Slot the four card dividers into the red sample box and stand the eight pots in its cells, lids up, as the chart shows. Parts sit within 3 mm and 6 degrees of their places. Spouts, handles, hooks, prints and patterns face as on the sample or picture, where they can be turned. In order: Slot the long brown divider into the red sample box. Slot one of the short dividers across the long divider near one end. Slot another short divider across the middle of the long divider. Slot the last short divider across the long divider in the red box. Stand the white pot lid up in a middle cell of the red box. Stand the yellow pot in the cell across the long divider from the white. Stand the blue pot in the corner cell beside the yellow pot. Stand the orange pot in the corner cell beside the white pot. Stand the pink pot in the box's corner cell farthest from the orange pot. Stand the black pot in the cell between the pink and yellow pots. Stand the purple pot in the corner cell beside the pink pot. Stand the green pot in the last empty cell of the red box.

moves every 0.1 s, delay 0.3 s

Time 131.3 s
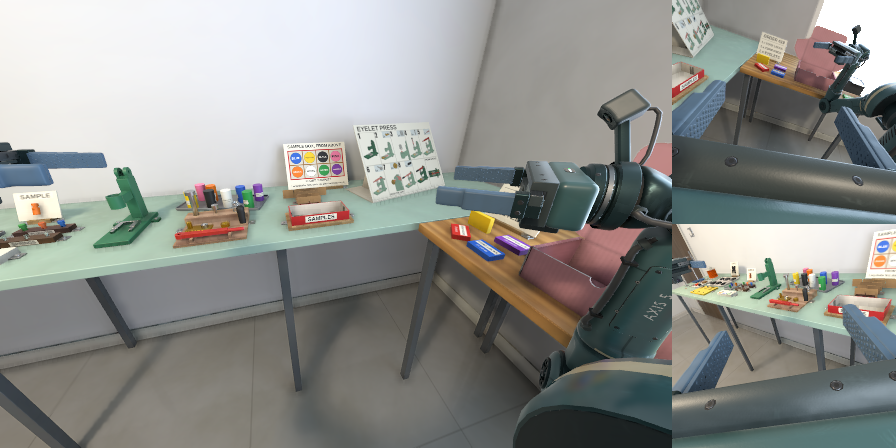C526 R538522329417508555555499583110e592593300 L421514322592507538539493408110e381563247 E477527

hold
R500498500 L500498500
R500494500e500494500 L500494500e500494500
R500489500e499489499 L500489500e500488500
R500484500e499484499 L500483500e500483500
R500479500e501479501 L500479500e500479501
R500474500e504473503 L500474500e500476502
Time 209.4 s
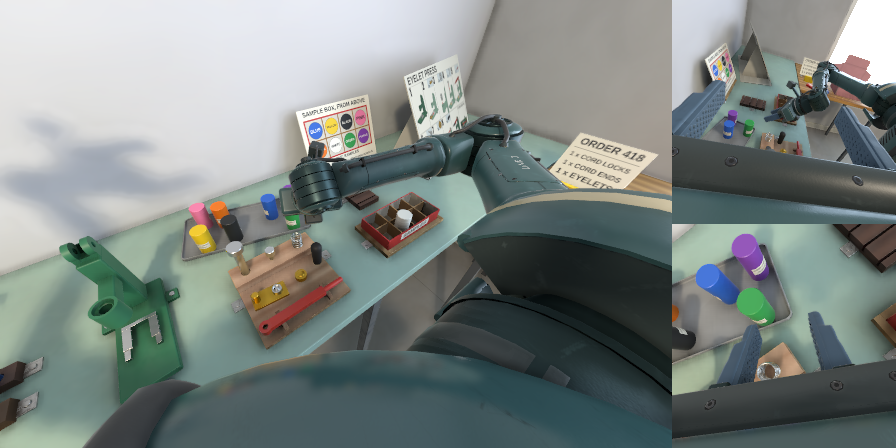C544 R479589354480574565596502527048e559546345 L402508305581507558558493419110e380556223 E464545

R445500493502483501500
R444499493502483500500
R444499493501483500500
R445499493501483501500
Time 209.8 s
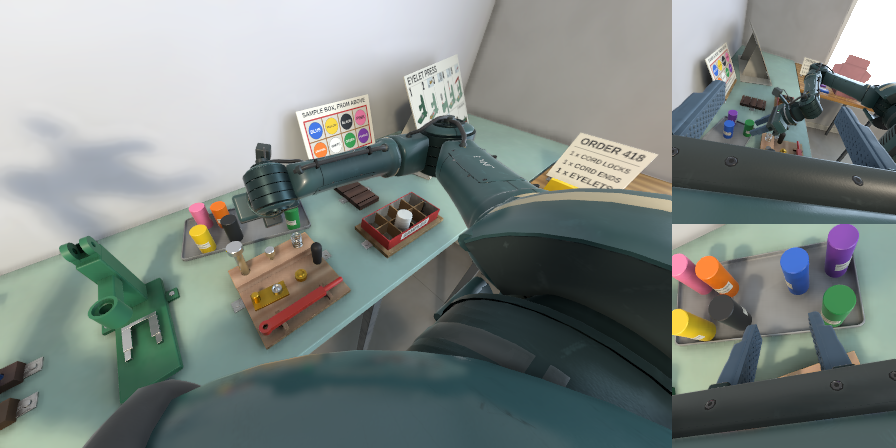C544 R453589351464573559586501551048e543547346 L402508305581507558558493419110e380556223 E464545

R448502493501484501500
R453507494501486501500
R465511496501489501500
R482513498501494501500
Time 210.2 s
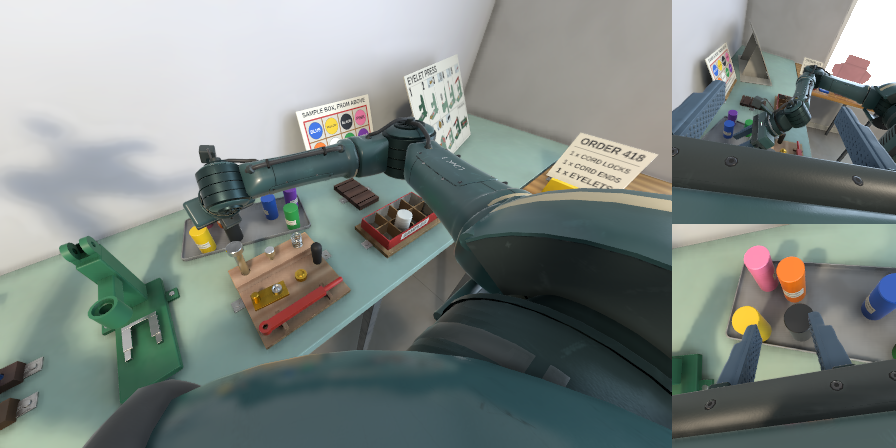C544 R432589348452572550572500569048e531547345 L402508305581507558558493419110e380556223 E464545

R494511500
R499506500500499500500
hold
hold
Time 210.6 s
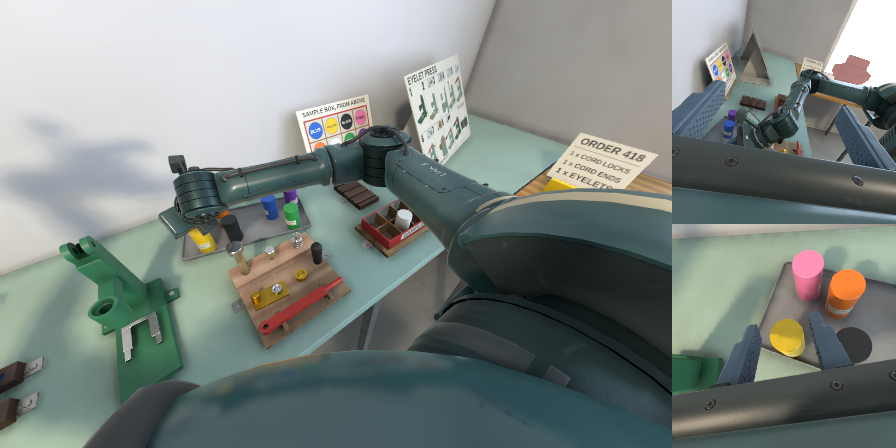C544 R419594346445571544563500578048e521550342 L402508305581507558558493419110e380556223 E464545

hold
R500504500
R500508500
R500512500
R499513500499501501500
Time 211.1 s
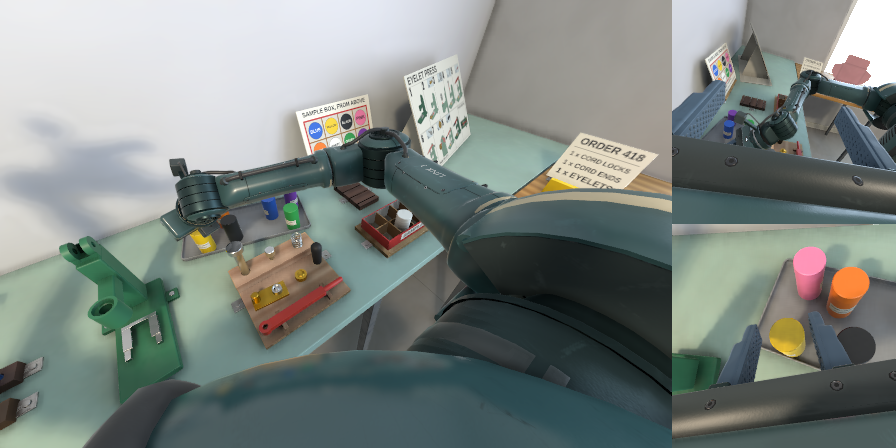C544 R419594346445571544562500578048e521550342 L402508305581507558558493419110e380556223 E464545

R500512500
R500510501500500500500
hold
R500502499
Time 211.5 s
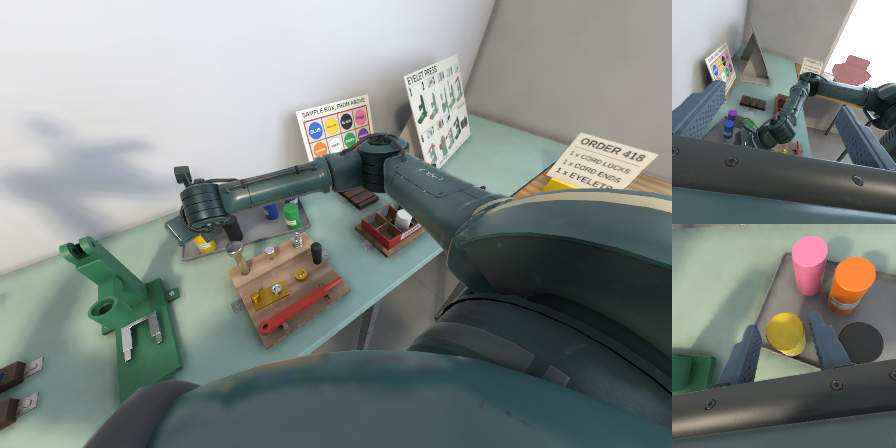C544 R419599346445571544562500578048e521552342 L402508305581507558558493419110e380556223 E464545

hold
R500500500500500500497
R500500500500500500497
hold
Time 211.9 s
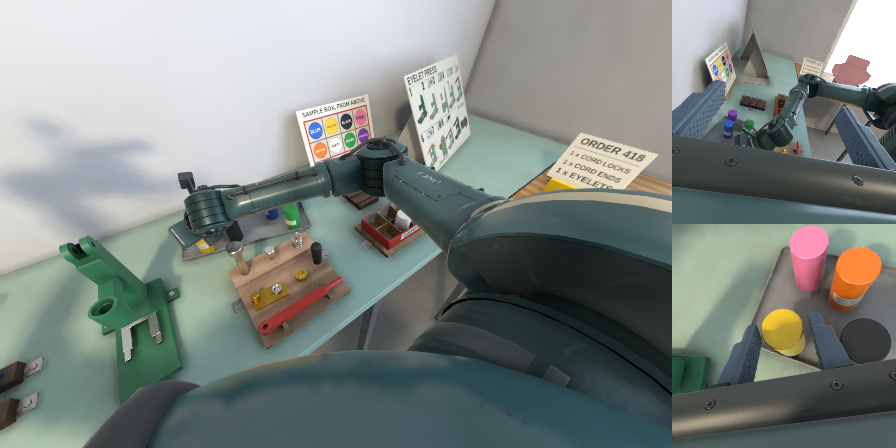C544 R419601346445571544562500578048e521554341 L402508305581507558558493419110e380556223 E464545

R500500500500500500497
hold
R500500500500500500497
hold
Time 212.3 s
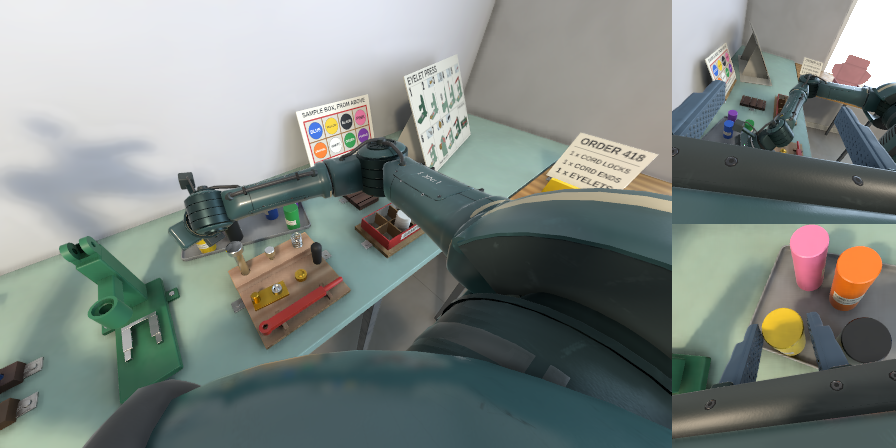C544 R419602346445571544562500578045e521554341 L402508305581507558558493419110e380556223 E464545

R500500500500500500497
hold
R500500500500500500497
hold
R500500500500500500497
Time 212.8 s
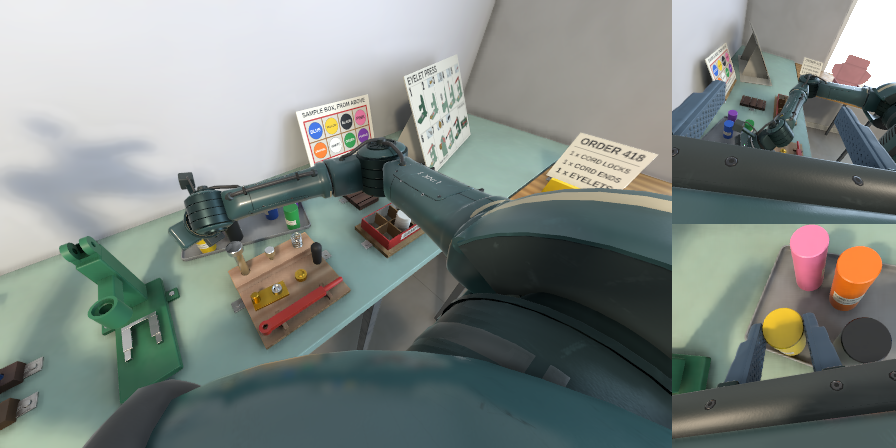C544 R419602346445571544562500578038e521554341 L402508305581507558558493419110e380556223 E464545

R500497500500500500497
R500491500500500500497e500491502
R500480500500501500497
R501468501500503500497
R507462502500505500497
R518461504500506500497
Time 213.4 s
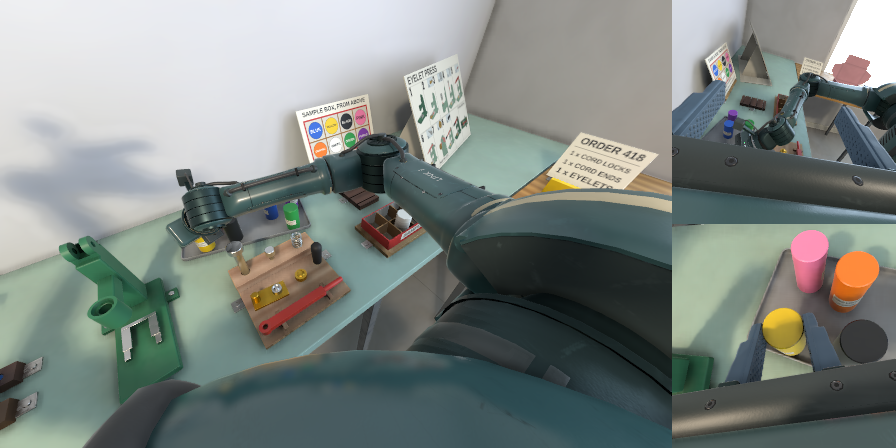C544 R419597346445571544563500578037e521550342 L402508305581507558558493419110e380556223 E464545

R531472507500507500497
R543487509500506500497
R550498511500506500497
R552500511500506500497
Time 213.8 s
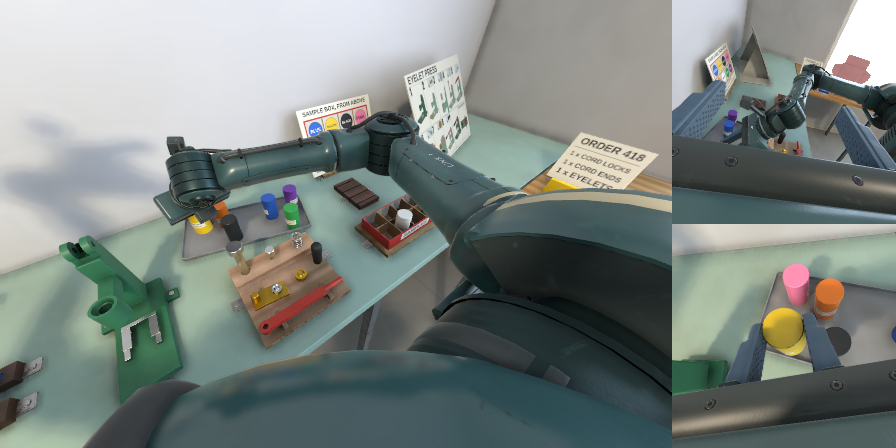C544 R424582347448570548568500573037e523544343 L402508305581507558558493419110e380556224 E464545

R551501510500506500500
R551501511500506500500
R551501511500506499500
R551501511500506499500
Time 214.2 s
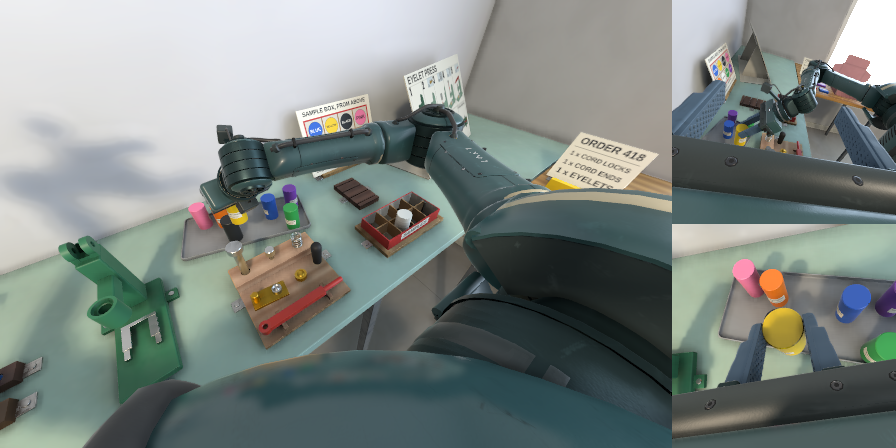C544 R446581351453570553575501566037e540542346 L402508305581507558558493419110e380556223 E464545

R552501511500506500500
R551501511500506500500
R551500510500506500500
R551500510500506500500
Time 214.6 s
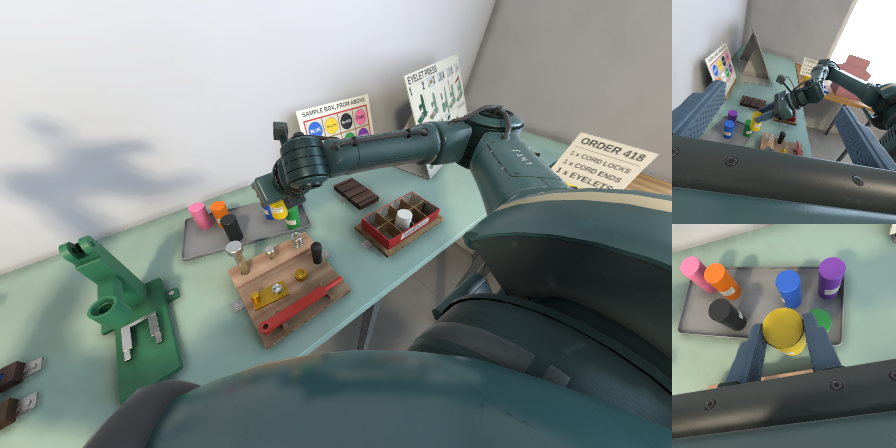C544 R469581356458571557580500559037e562542344 L402508305581507558558493419110e380556223 E464545

R551500511500506499500
R552501511499505499500
R551501510499505500500
R551500510500506500497
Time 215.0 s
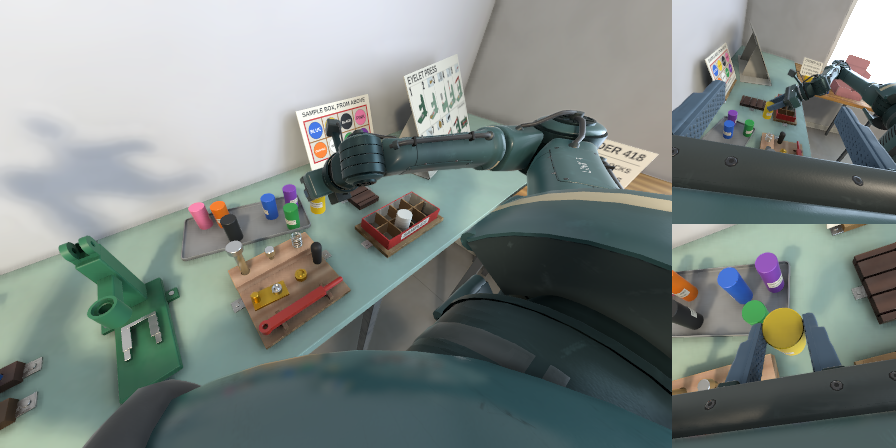C544 R495581362464570561586500551037e590540332 L402508305581507558558493419110e380556223 E464545

R552500510500506500500
R552501510500506500500
R547504509500506499500e524496461
R541510509500505499500e518499467
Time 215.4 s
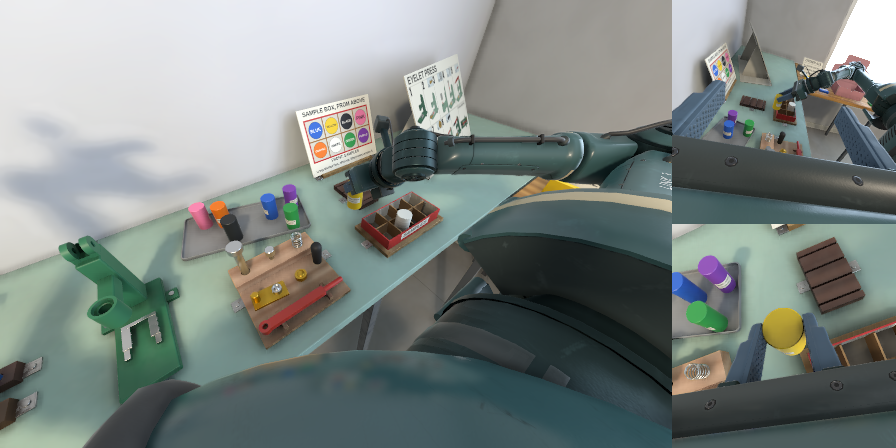C544 R515581366468571563590501544037e604538318 L402508305581507558558493419110e380556223 E464545

R528514506500503500500
R514515503
R505511501
R501505500
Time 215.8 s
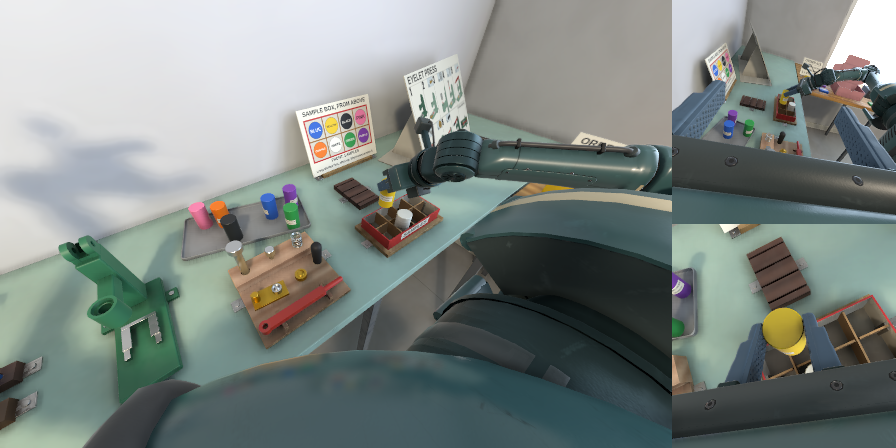C544 R535585370473571565593501537037e615535299 L402508305581507558558493419110e380556224 E464545

hold
hold
hold
R499504500
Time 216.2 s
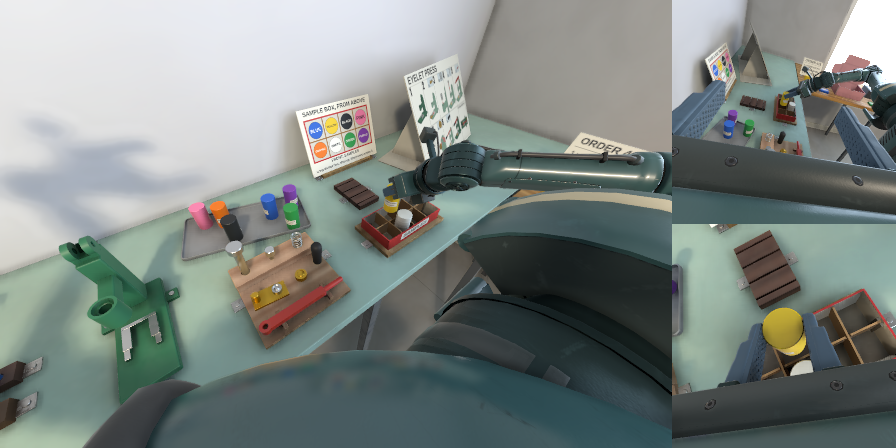C544 R537588370474571565593500537037e616535298 L402508305581507558558493419110e380556224 E464545

R498509500
R499515500
R500520500
R500521500
R500519500
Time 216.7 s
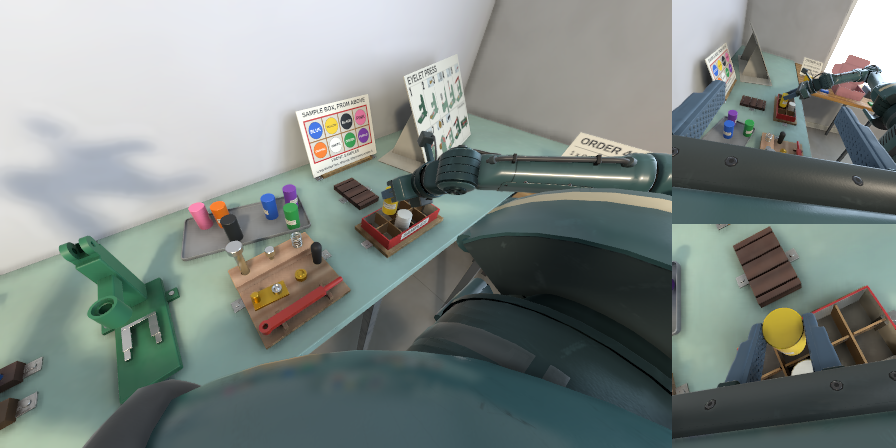C544 R536592370474571565593500537037e615535300 L402508305581507558558493419110e380556223 E464545

R500514500
R500509500
R500505499
hold
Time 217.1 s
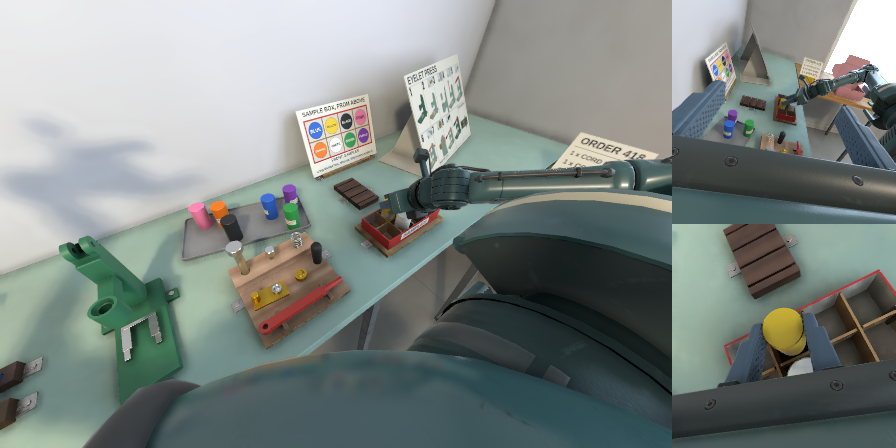C544 R536599370474571565593500537037e614535302 L402508305581507558558493419110e380556223 E464545

hold
R500501500500500500510
R500501500500500500507
hold
hold
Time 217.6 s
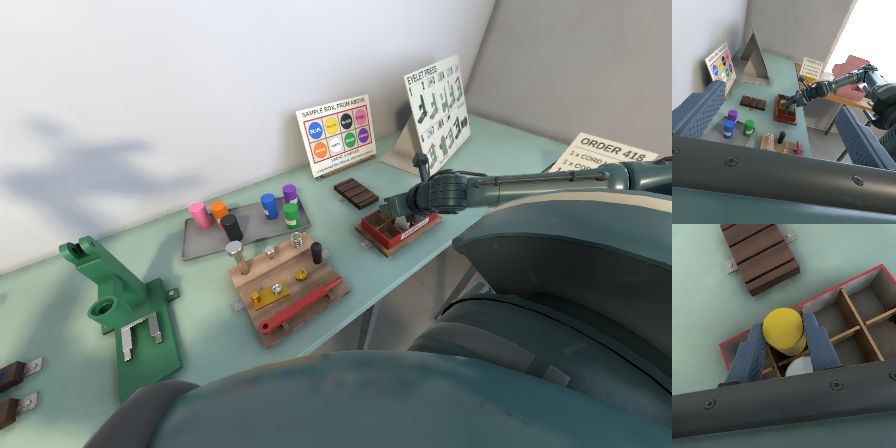C544 R536601370474571566593500537037e614536303 L402508305581507558558493419110e380556223 E464545

hold
hold
R500498500
R500493500
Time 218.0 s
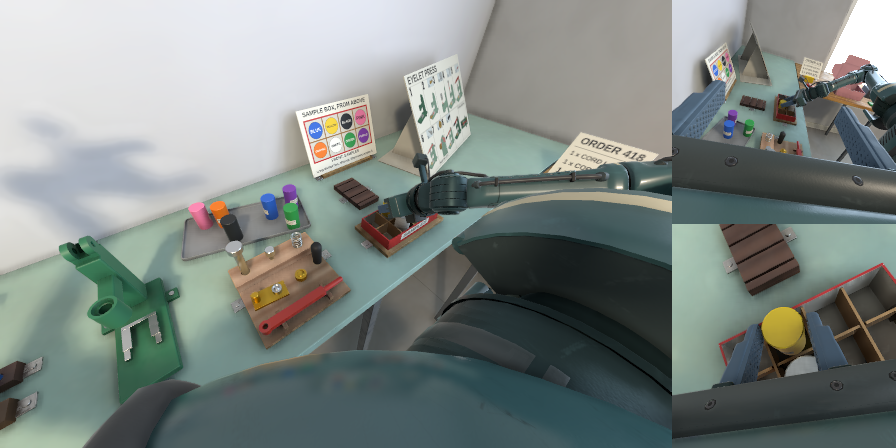C544 R536601370474571566593500537044e614536303 L402508305581507558558493419110e380556223 E464545

R499486500500500500503
R495475500500501500500
R488468502501502500500
R471477503
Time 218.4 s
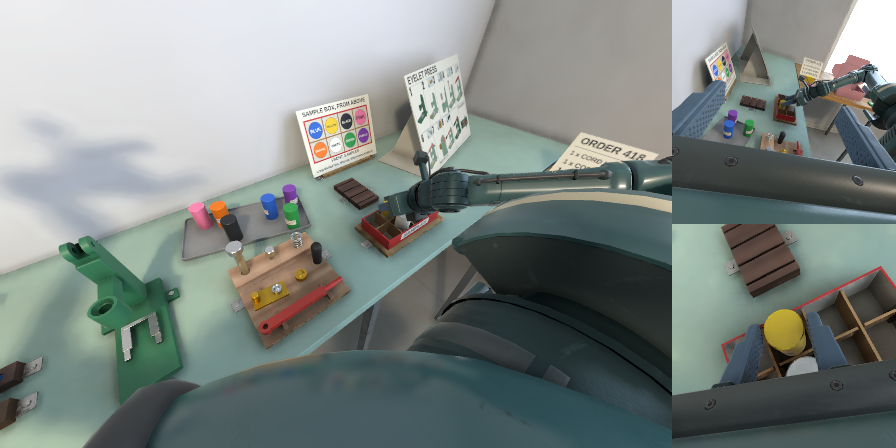C544 R536598370474571566593500537044e614535302 L402508305581507558558493419110e380556223 E464545

R455491504502501501500
R447497505502502501500
R447499505
R447499504502501501500e453506547
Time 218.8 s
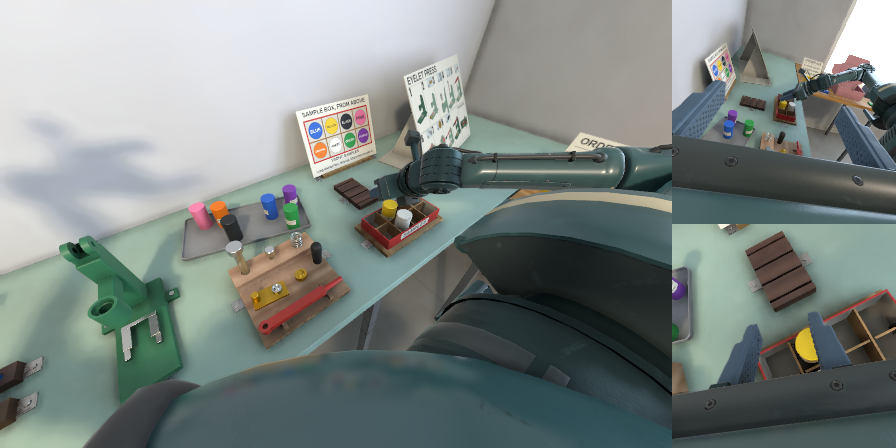C544 R527589370475570567594500535047e612536307 L402508305581507558558493419110e380556224 E464545

R447500504502502501500e451506541
R448499505e447506535
R447501503501501500500e446505530
R448499503502501501500
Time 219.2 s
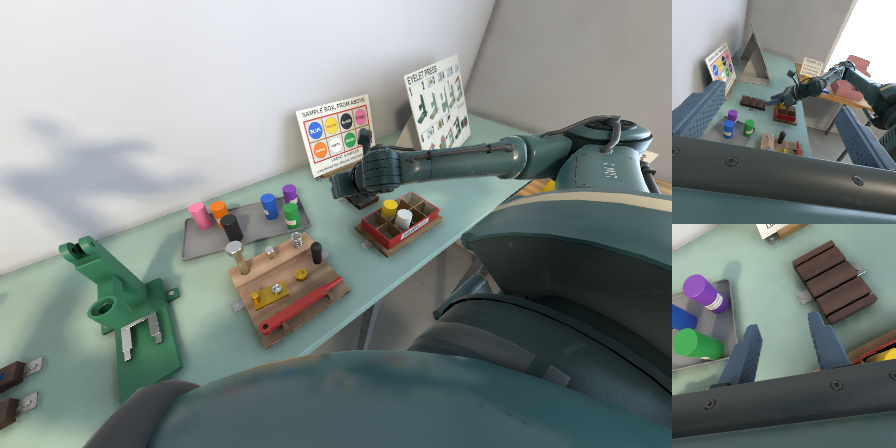C544 R503588373476568570595500533047e593540329 L402508305581507558558493419110e380556223 E464545

R448499504502501501500
R448499504502501500500
R448501504501502500500
R452505503501501501500
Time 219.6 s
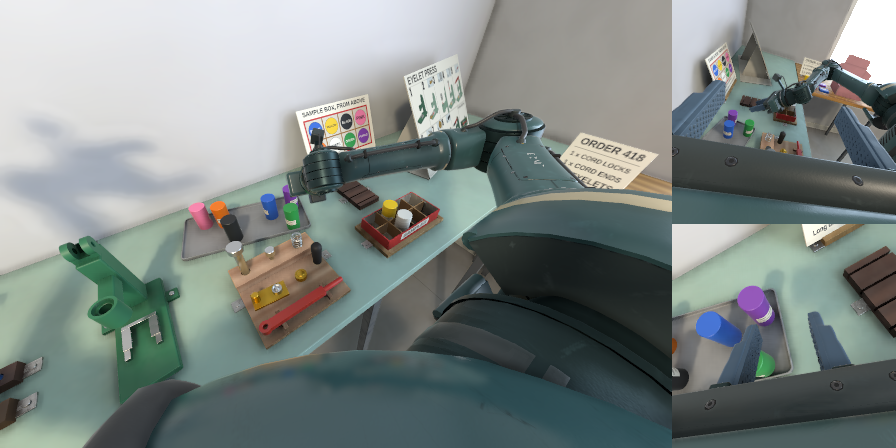C544 R480588374477566571595500531047e569543342 L402508305581507558558493419110e380556223 E464545

R460509503501501501500
R476512502
R490513501
R498508500
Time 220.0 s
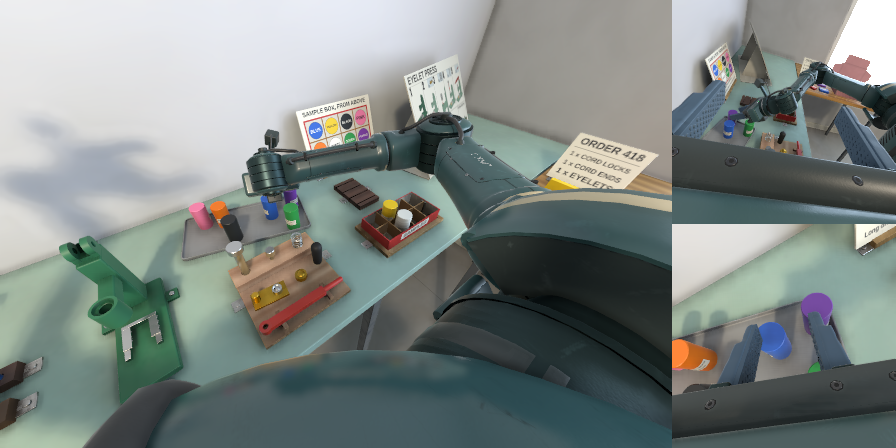C544 R456590376479565573596500528047e541546346 L402508305581507558558493419110e380556223 E464545

hold
hold
R500500500
hold
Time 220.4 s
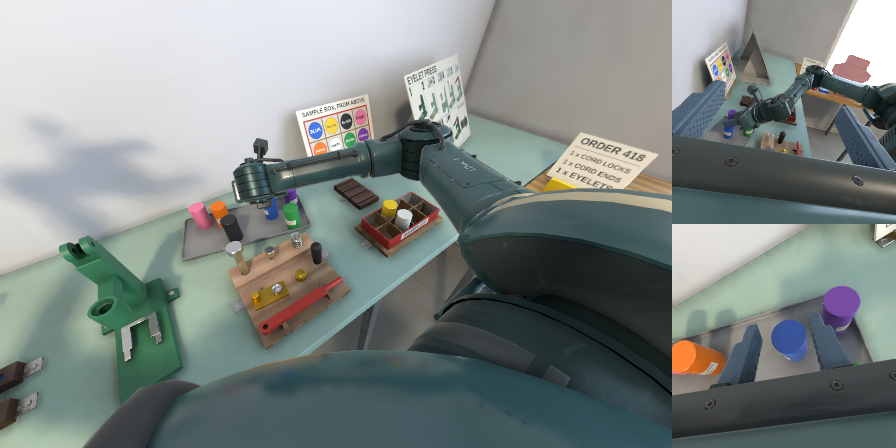C544 R453594376479564573596500528047e538548346 L402508305581507558558493419110e380556223 E464545

R501503501501499500500
R501508501
R501512501
R500513501
R500512500
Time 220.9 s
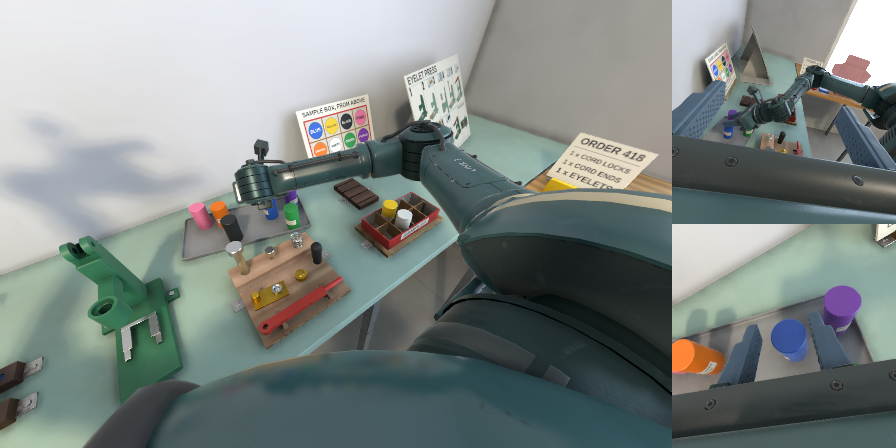C544 R454595377478564574596500529047e539548346 L402508305581507558558493419110e380556223 E464545

R500510499
hold
R500501500
R500500500500500500497
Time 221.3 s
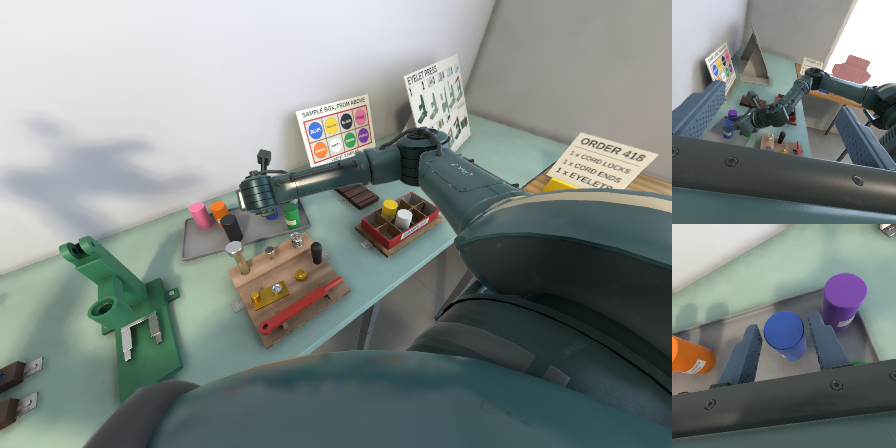C544 R454601377478564574596500529047e539551345 L402508305581507558558493419110e380556223 E464545

hold
R500500500500500500497
R500500500500500500497
hold
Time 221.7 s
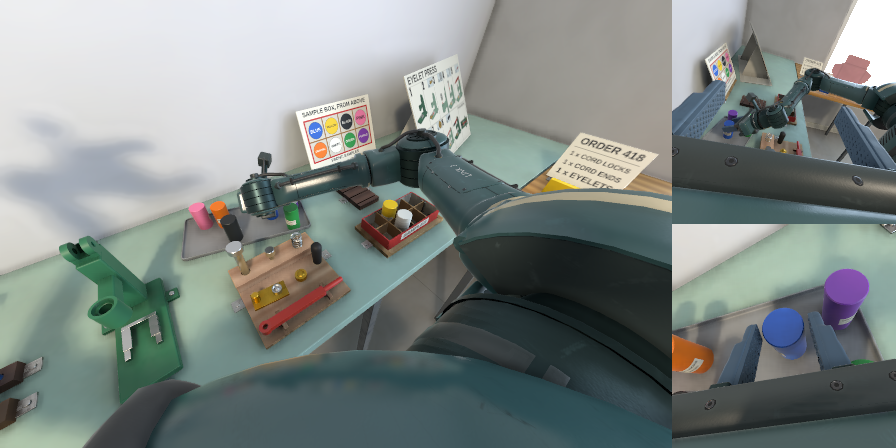C544 R454601377478564574596500529044e539551345 L402508305581507558558493419110e380556223 E464545

R500500500500500500497
hold
R500500500500500500497
hold
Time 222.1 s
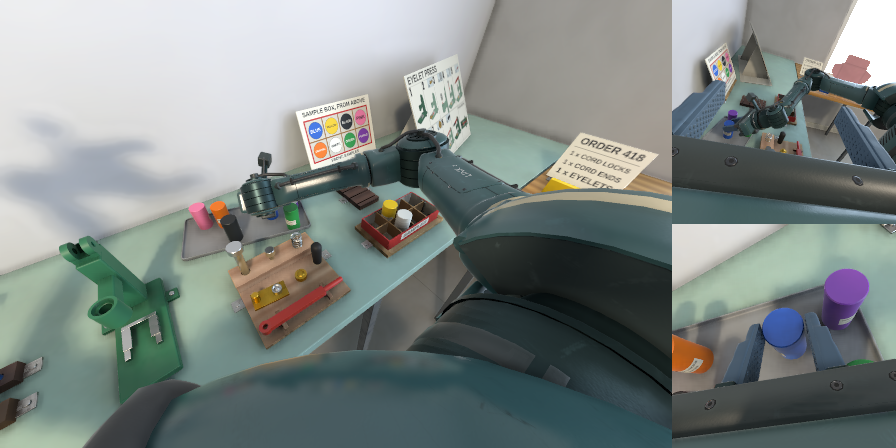C544 R454601377478564574596500529038e539551345 L402508305581507558558493419110e380556223 E464545

R500500500500500500497
hold
R500500500500500500497
R500499500500500500497
R500494500500500500497
R500487500500500500497
R502476500500503500497
R507466499500507500497
R518463497500511500497e503482502
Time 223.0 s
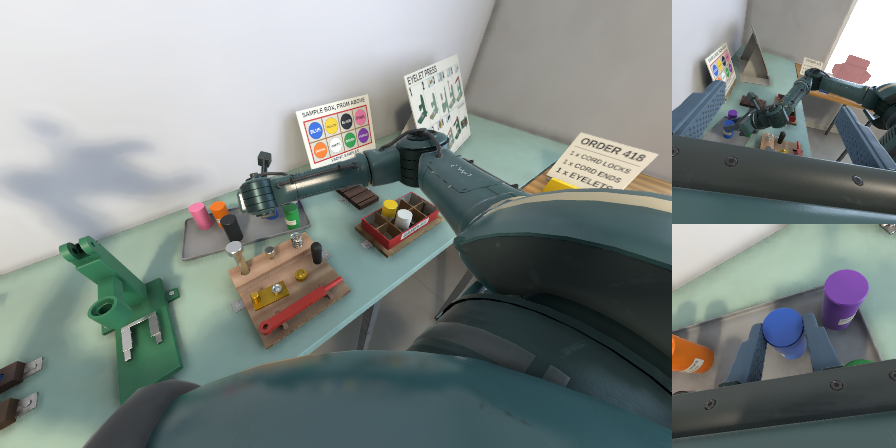C544 R454600377478564574596500529037e539551345 L402508305581507558558493419110e380556223 E464545

R530467495500513500497e511483502
R541479493500512500497e521490501
R548491491500511500497e530496500
R551497490500511500497
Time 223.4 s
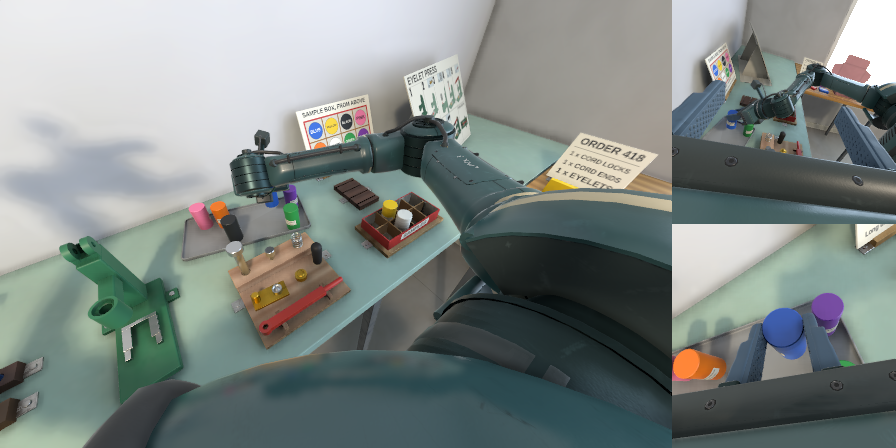C544 R458587376485564576598500519037e539546346 L402508305581507558558493419110e380557223 E464545

R552500490500511500497
R552501490499510500497
R552502490499510500497
R551501490500511500497
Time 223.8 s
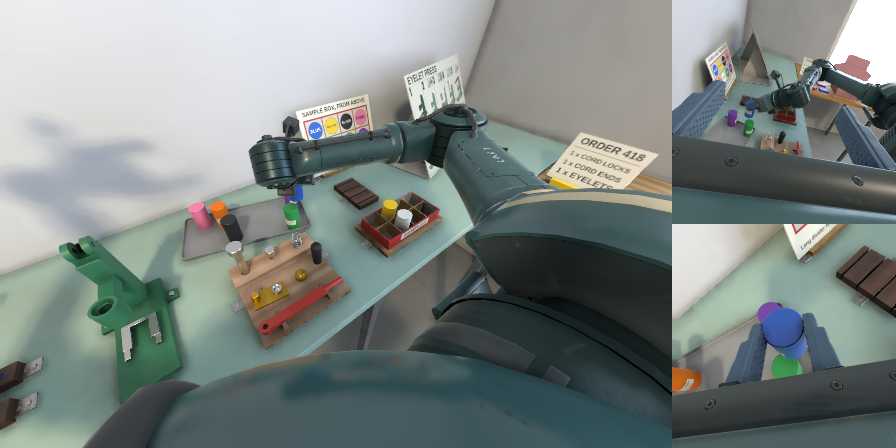C544 R480580372500564577600500500037e555542346 L402508305581507558558493419110e380556223 E464545

R551501490500511500497
R551502490500510499497
R551503490500510499500
R543509491500509500500
